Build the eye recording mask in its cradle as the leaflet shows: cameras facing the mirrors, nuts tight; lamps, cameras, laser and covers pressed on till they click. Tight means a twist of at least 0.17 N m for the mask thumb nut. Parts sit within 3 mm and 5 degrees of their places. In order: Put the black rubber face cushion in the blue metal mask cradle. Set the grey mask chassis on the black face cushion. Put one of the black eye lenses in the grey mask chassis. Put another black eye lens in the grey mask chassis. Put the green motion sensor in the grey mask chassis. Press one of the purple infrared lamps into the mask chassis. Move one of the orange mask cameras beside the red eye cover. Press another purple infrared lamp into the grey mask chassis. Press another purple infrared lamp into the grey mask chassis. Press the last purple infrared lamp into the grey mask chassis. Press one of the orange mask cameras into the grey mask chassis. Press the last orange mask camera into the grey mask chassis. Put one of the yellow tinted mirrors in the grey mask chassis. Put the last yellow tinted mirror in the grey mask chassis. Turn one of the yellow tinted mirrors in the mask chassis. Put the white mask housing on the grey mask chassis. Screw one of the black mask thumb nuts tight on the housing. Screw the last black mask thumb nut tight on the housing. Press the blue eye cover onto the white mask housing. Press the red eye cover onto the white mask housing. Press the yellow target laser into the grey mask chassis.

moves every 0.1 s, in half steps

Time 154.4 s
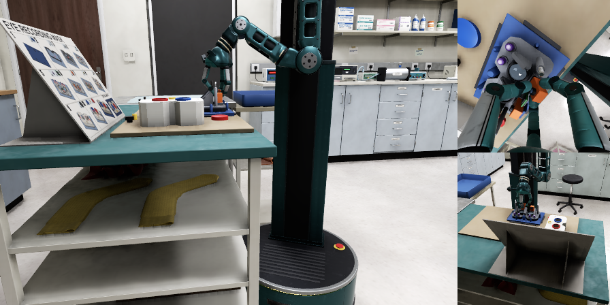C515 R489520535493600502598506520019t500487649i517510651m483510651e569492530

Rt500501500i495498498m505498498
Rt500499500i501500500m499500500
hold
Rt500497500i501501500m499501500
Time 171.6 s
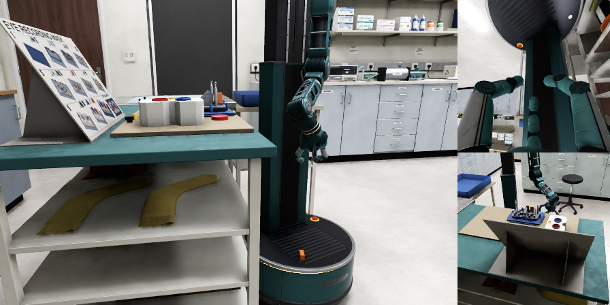C515 R576581534506574567417466545042t500471652i525515652m475515653e584500555

R500550500e497542494
R500552498e497542492
R500550498e497542496
R500544500e500544500
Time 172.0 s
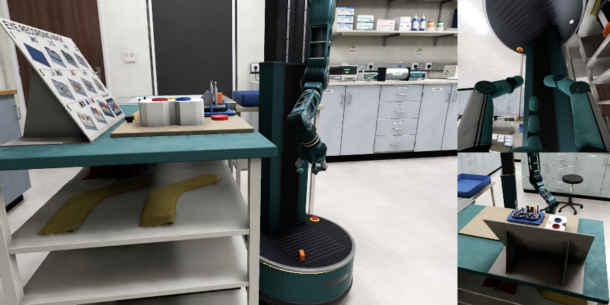C515 R576592534506574567417466545042t500471652i525515652m475515653e584509554

R500540500e500544502
R500540500e500544502
R500542500e500544500
R500544500e500544500
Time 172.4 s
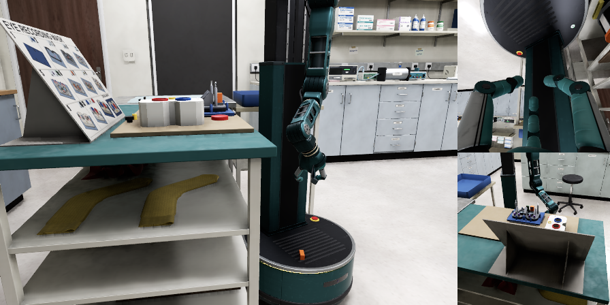C515 R576601534506574567417466545042t500471652i525515652m475515653e584518554

R500544500e500544500
R500542500e500544500
R500544500e500542500
R500542500e500542500
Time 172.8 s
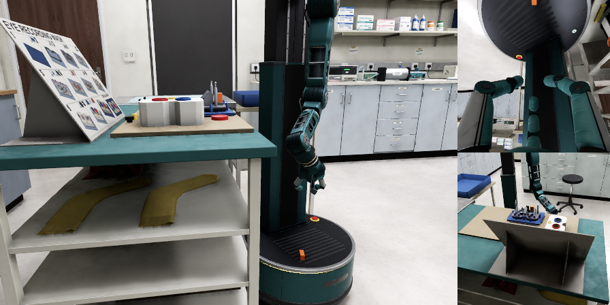C515 R576610534506574567417466545042t500471652i525515652m475515653e584527554

R500540500e500542500
R500540500e500542500
R500540500e500542500
R500540500e500542500
